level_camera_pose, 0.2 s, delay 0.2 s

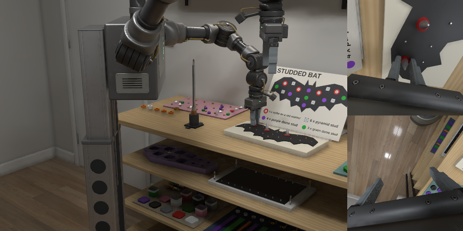R 266 229 1217, 0 100 0, 6 0 100, 110. L 368 632 1935, 0 100 0, -74 0 -68, 21. Base. Camera 679, -1 29 96, 100 2 0
R566557554500600500506500600110 L592658734500600500426500432021 B500500500

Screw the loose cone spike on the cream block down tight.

L592658734500600499502499400021
